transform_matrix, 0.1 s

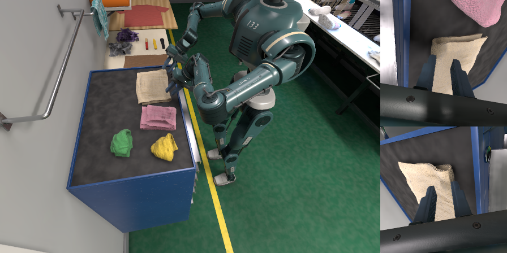R 429 -173 1002, 62 10 -78, -79 1 -62, 25. L 431 21 1007, 61 -10 -78, 79 1 62, 25. Base. Camera 494 732 1639, -15 -60 -79, -98 18 4
right matrix: 0.051 -0.786 0.617 0.429 -0.995 0.010 0.096 -0.173 -0.081 -0.619 -0.781 1.002; gripper: 0.025
left matrix: 0.056 0.787 0.614 0.431 0.995 0.007 -0.099 0.021 -0.082 0.617 -0.783 1.007; gripper: 0.025
base: 0.000 0.000 0.000

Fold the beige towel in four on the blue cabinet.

right matrix: 0.052 -0.786 0.616 0.428 -0.995 0.009 0.096 -0.173 -0.081 -0.618 -0.782 1.020
left matrix: 0.055 0.789 0.612 0.429 0.995 0.006 -0.097 0.021 -0.080 0.614 -0.785 1.024
